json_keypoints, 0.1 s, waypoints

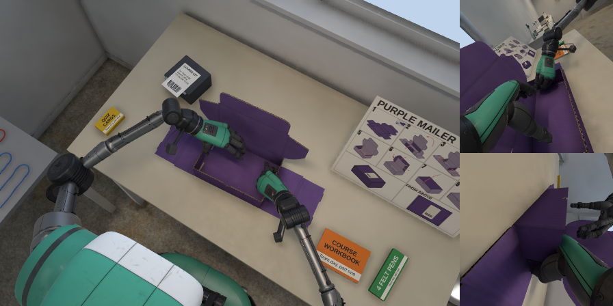R 542 -106 18, 70 -1 -72, -1 100 -2, 0, tips 13 35 124, 21 46 124, 5 48 123, -13 48 121, -28 87 110. L 513 58 112, -4 -23 -97, -27 94 -21, 94, tips 15 8 124, 21 -101 126, 4 -101 125, -12 -102 122, -28 -100 105. Base. Camera 161 -154 1197, 31 17 -93, 45 -89 -1
{"right": {"points": [458.3, -105.4, 103.5, 542.2, -116.0, 17.7, 541.9, -96.0, 17.3], "thumb": [13.4, 34.6, 124.1], "index": [21.4, 46.2, 124.1], "middle": [5.0, 47.7, 123.0], "ring": [-12.5, 47.8, 121.2], "little": [-27.9, 87.1, 109.9]}, "left": {"points": [517.2, 86.1, 228.7, 497.3, 111.6, 100.0, 528.1, 5.0, 124.1], "thumb": [15.2, 7.6, 124.4], "index": [20.8, -101.1, 125.6], "middle": [3.7, -100.8, 125.0], "ring": [-12.4, -102.1, 121.7], "little": [-27.9, -99.8, 104.8]}, "base": [0.0, 0.0, 0.000]}

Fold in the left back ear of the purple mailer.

{"right": {"points": [459.6, -108.5, 85.9, 543.7, -120.7, 0.6, 543.4, -100.7, -0.1], "thumb": [18.3, 63.4, 111.5], "index": [18.7, 32.5, 117.3], "middle": [4.2, 44.3, 121.3], "ring": [-11.5, 44.9, 119.4], "little": [-26.9, 87.8, 109.7]}, "left": {"points": [509.8, 168.1, 235.2, 493.4, 181.4, 109.3, 516.2, 99.7, 127.6], "thumb": [15.3, -6.8, 124.6], "index": [20.7, -87.6, 125.8], "middle": [3.7, -85.3, 126.0], "ring": [-12.4, -87.0, 121.7], "little": [-28.0, -88.0, 109.1]}, "base": [0.5, -0.8, 0.001]}
